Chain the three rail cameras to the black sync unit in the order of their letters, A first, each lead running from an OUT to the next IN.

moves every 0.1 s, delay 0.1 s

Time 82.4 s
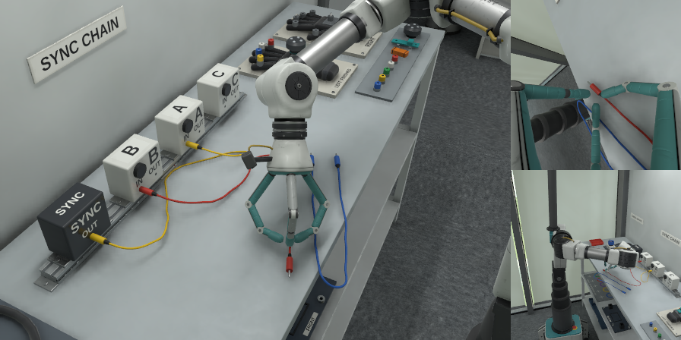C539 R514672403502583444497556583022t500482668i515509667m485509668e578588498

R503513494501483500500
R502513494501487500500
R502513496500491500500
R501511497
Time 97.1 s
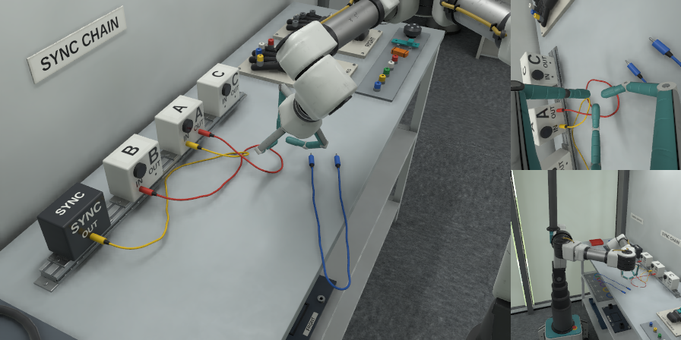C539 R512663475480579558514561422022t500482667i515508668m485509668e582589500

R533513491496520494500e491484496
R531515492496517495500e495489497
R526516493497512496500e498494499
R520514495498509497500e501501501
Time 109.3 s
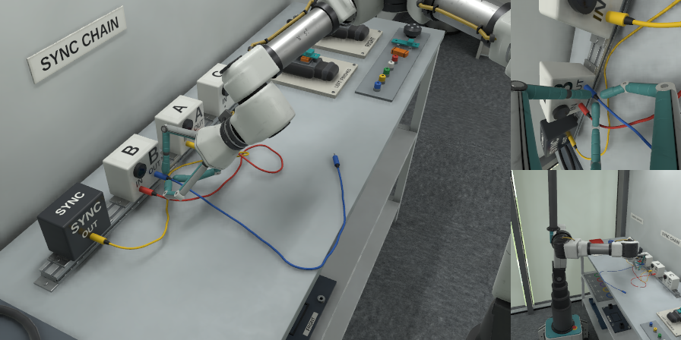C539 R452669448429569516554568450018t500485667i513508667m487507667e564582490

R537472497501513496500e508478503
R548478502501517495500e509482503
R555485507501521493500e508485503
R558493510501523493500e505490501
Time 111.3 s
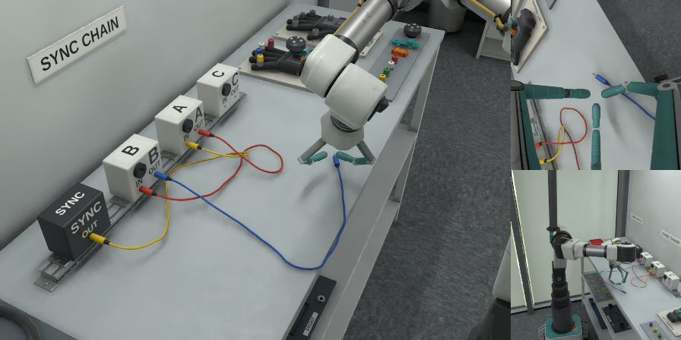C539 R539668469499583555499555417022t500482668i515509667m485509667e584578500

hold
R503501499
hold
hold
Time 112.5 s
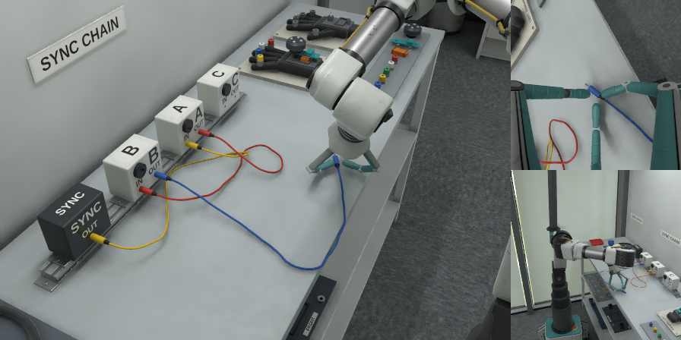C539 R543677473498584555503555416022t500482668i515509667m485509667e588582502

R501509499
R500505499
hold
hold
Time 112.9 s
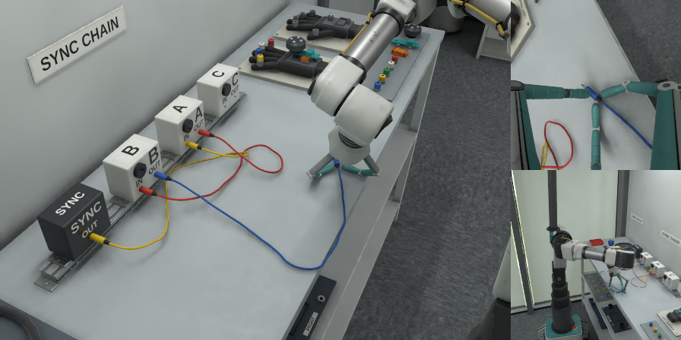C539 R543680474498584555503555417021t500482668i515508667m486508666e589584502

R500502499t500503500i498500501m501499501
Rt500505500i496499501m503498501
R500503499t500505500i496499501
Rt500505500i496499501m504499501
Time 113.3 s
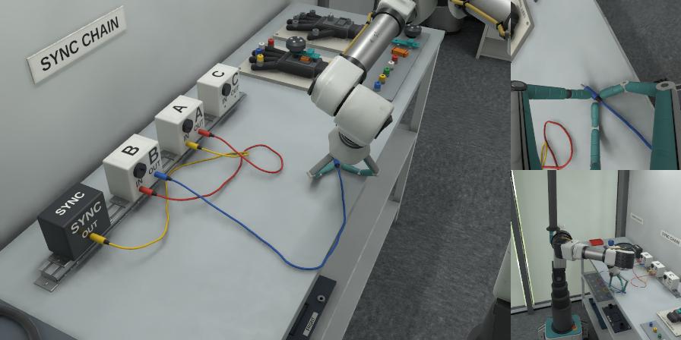C539 R543680473498584555503555416016t500486668i513506667m487506667e589584502

Rt500502500i496499501m504499501
R500501500t500500499i495499500m505499500
R500496500t500499500i495499500m505499500
R500489501501499500500i499501500m505499500e504492500
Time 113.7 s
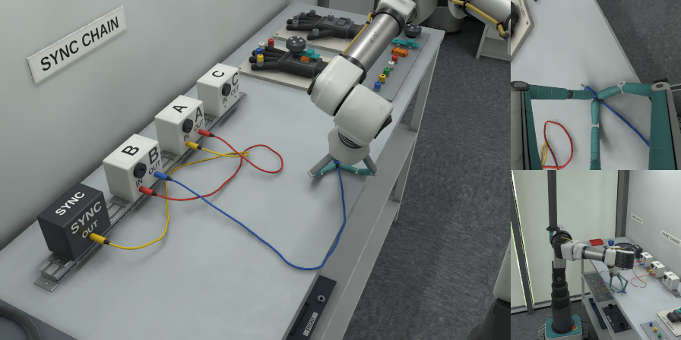C539 R543680473498584554504555416009t500488667i509504667m491504667e589584502

R497478502502498500500t500500501i499501500m501501500e505483501
R493468504502495500500t500503498i496499497m503499497
R485464509503490501500t500506497i493497496m505497496
R478465515504485501500t500506496i492496495m507496495
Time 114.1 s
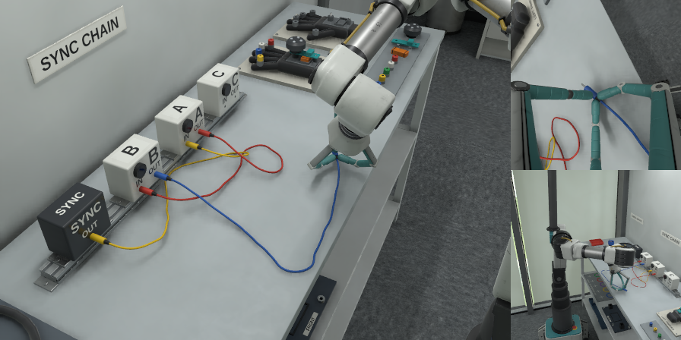C539 R542675475496583555505556417008t500488667i509505668m492504668e590580502

R473473519505481501500
R470482521506479502500t500503499i492496496m508497496
R470490522506477502500
R469494523506477502500e525494504
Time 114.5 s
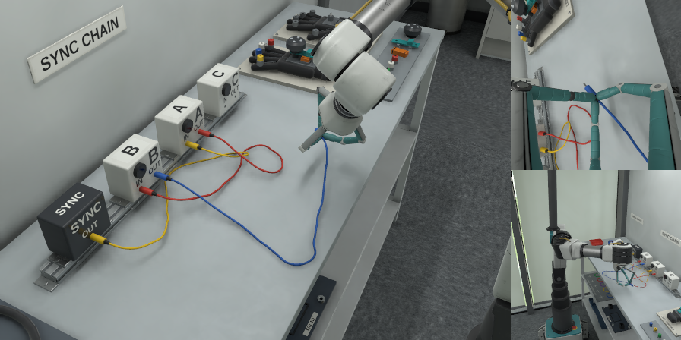C539 R532665481483580557522560423003t500493664i508503667m492503667e595574503

R470496523506477503500t500502499i491497495m509497495e528495504
R469496524506477503500t500503499
R469498524505476503500
R468497524505476504500
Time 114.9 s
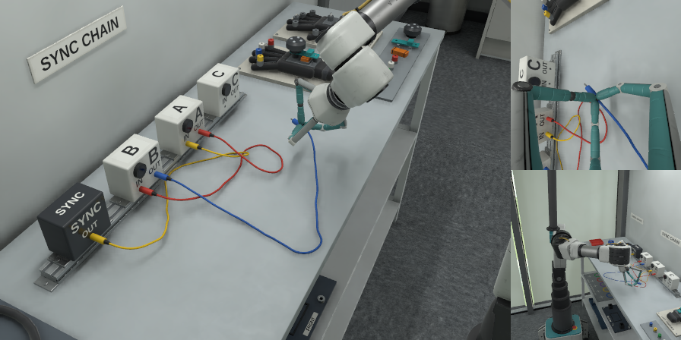C539 R522664488468576556537565433003t500493664i508503667m492503667e602572504

R469497525505477504500i491496495
R469497525505477505500e532505503
R468499525504477505500e528504502
R468502524504478505500e524503501
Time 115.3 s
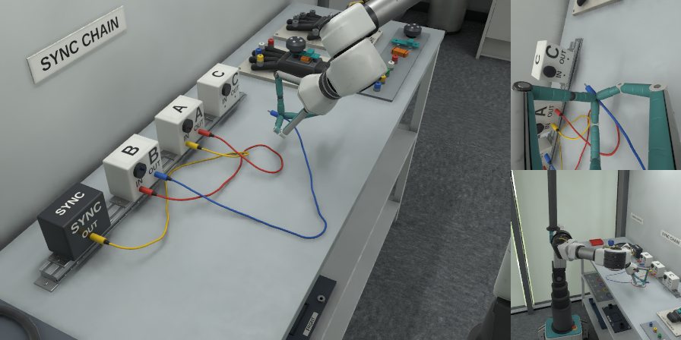C539 R509664497450571549551570450003t500493664i508503668m492503667e612573506

R468504523503480504500
R469507522503482504500
R471510519502486503500
R475511515502489503500
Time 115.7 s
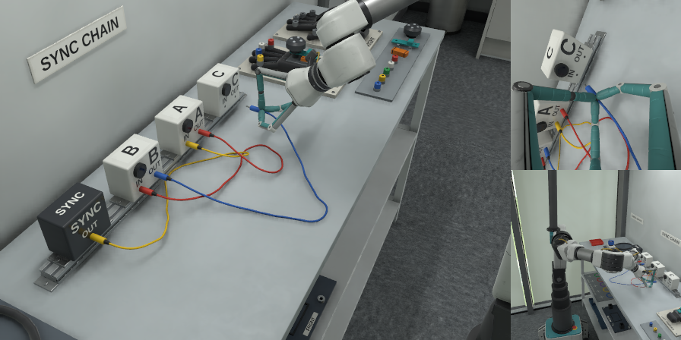C539 R498665504437568538558574464003t500493664i508503668m492503667e617574506

R480511511501492502500e496513501
R485509507501495502500e498513502
R492505504501497501500e500511501
hold
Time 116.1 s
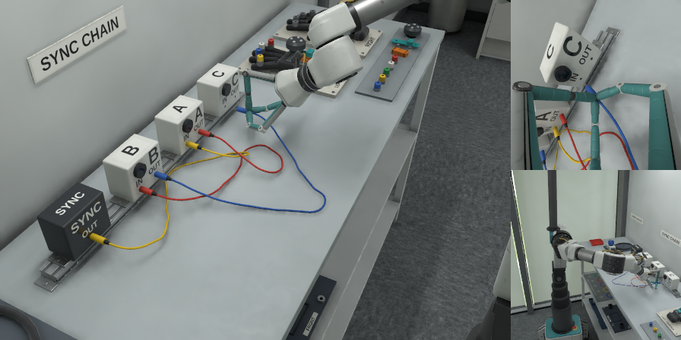C539 R491669508433566534559575470003t500493664i508503668m492503667e615577506

hold
R500499499
hold
hold
R496497501
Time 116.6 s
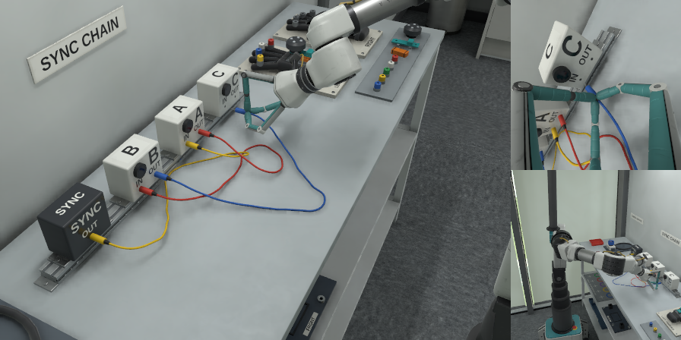C539 R490670508432566533559576471003t500493664i508503668m492503667e615579506

R493495504
R492495504500500501500
R493497503
R495499500
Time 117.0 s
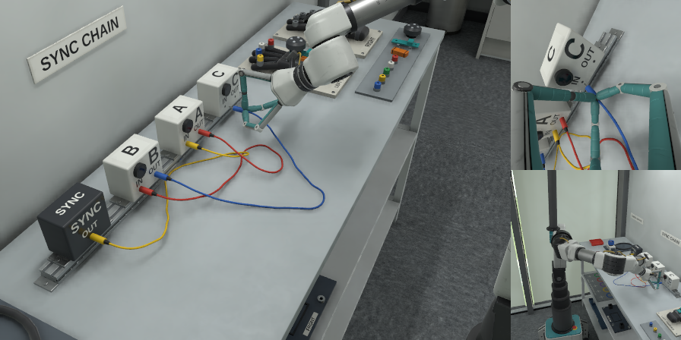C539 R488669510432565533559576471003t500493664i508503668m492503667e614579506

R495500499
R495501499
R496502499
R497501499
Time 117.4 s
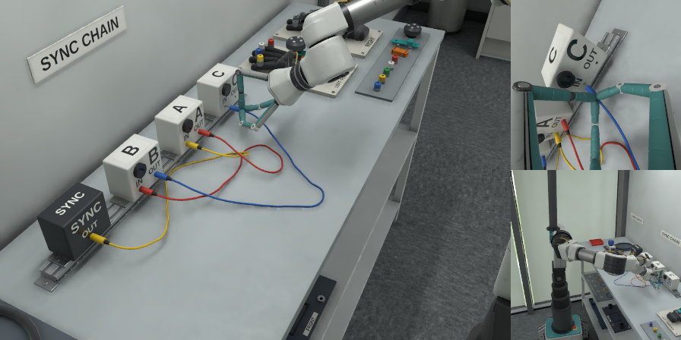C539 R487669510432565533558576471003t500493664i508503668m492503667e612579506

R497500500
R497498501
R496498501
hold
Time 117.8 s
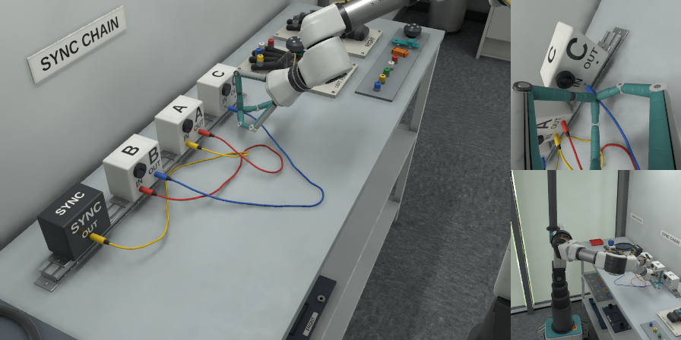C539 R486670510432565533558576471003t500493664i508503668m492503668e611579506

hold
R498498500
hold
hold
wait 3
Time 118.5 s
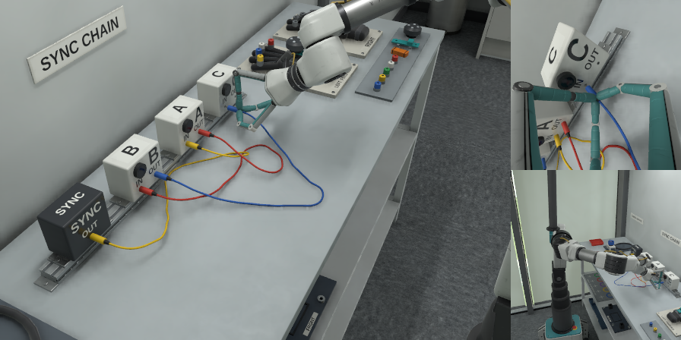C539 R485669511432565533558576471003t500494664i508504668m492504668e611579506

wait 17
R498498500
R496498501
R494498502
R492498503
R491499503
R490498504
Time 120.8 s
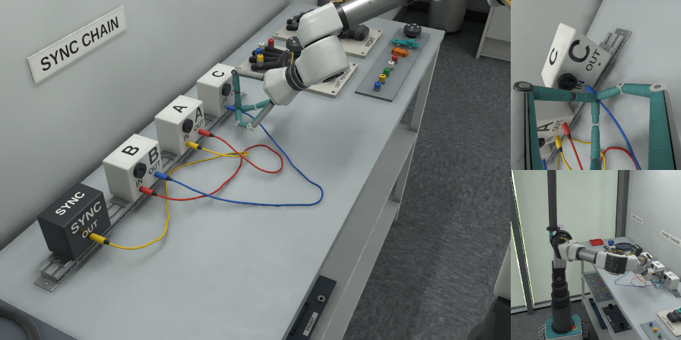C539 R484669511432565533558576471003t500494664i508504667m492504668e610579506

R489498505e488496498
R487498506e490496499
R486498506m510494496
R487499505i491495497
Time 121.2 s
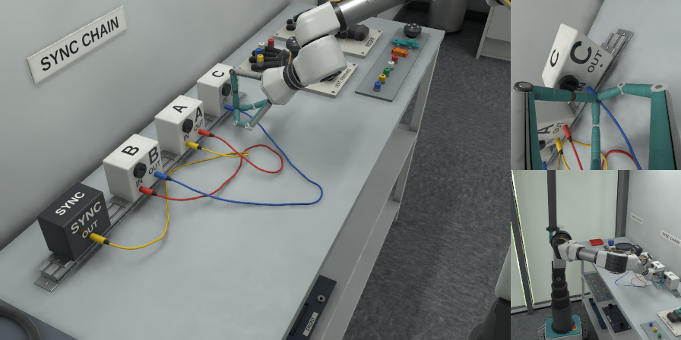C539 R483669512432565533558576471004t500495663i508505666m491505666e608579506

R485499506t500500502i492495498m509494498
R483499508t500499502m508494498
R482500508t500498502i493495499m507494499
R483500508
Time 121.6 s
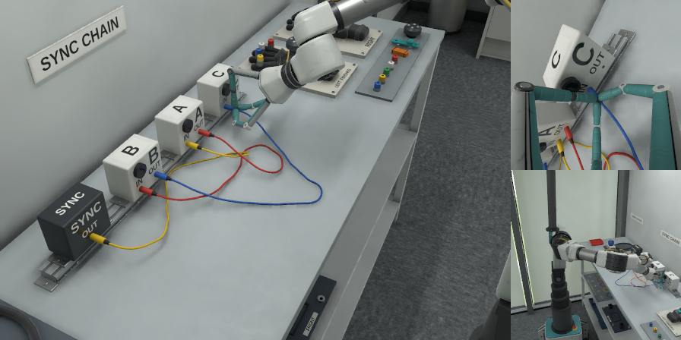C539 R482669512432565533558576471005t500495664i509507665m492507665e607579506

hold
Ri493493502
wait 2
R488500505
R492500503
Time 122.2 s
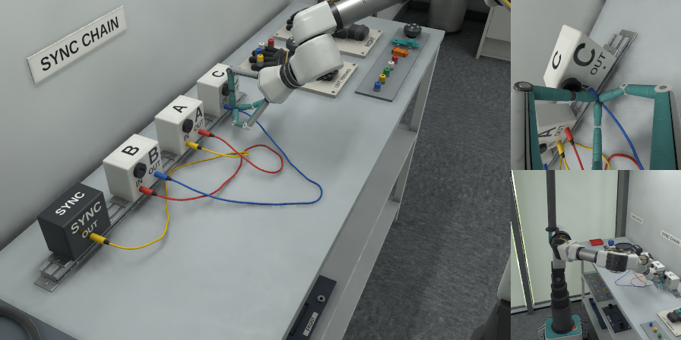C539 R482669512431565533558576471008t500494665i509508663m492509663e606579506

R495500502
R498500500
R501500498
R503499497e505499500
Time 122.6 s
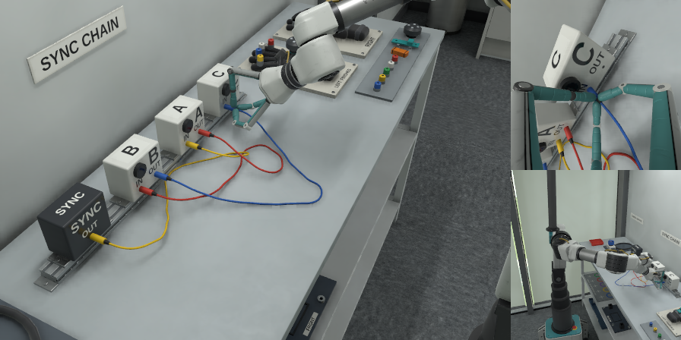C539 R482669512431565533558576471006t500493665i509506665m492506665e608579506

R504499497e505498500
R504499497i492497498
R503499497i492497497m507496497
R503499497t500502499i491497496m508497496
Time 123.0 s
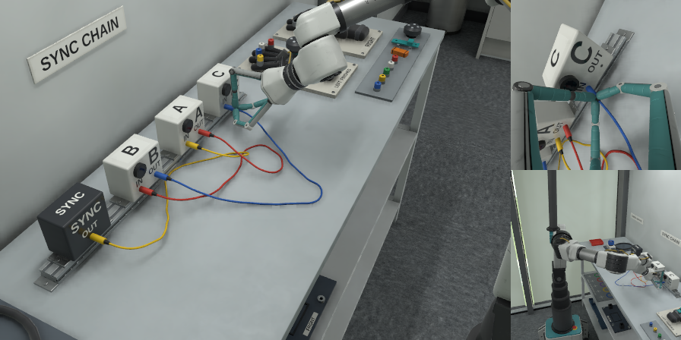C539 R483669512432565533558576471004t500492665i508503668m492503668e609579506

Rt500503498i491496495m509496495
Rt500504498
Ri490497494m510497494
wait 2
R501499498t500503499i491497495m508497495
R500499499t500499501i497500497m503500497
Rt500495502i502504499m498504499
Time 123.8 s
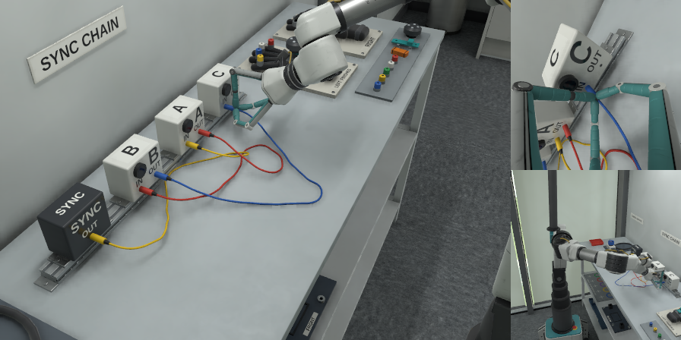C539 R484669512432565533558576471003t500492665i508502668m492502668e610579506

Rt500493502i505505499m496505499
Rt500494502i505505500m495505500
hold
Rm499501500
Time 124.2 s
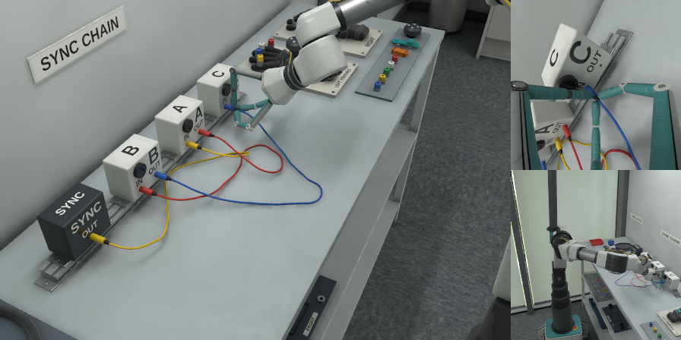C539 R484669512432565533558576471014t500486667i512507667m489507667e609579506

hold
hold
R504489496t500497500i502501500m498501500
R509479494499500500500t500492500i507504500m493504500
R517465490499500499500t500487500i512506500m488506500
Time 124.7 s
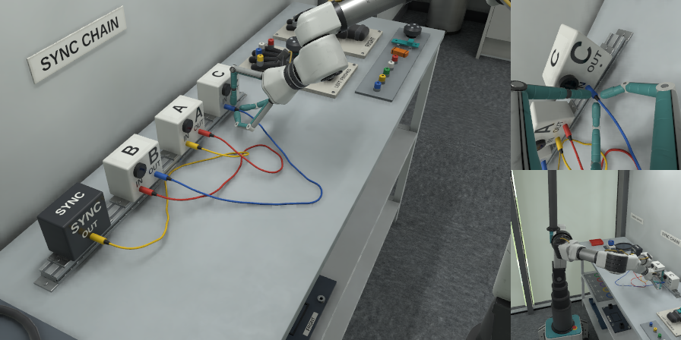C539 R484668511432565533558576471020t500484668i514508667m486508667e610579506

R526456485498500498500t500484510i515508510m485508510e532480498
R535452481498500496500t500488515i512507516m487507516
R541451477497501494500t500492513
R544454476497501492500
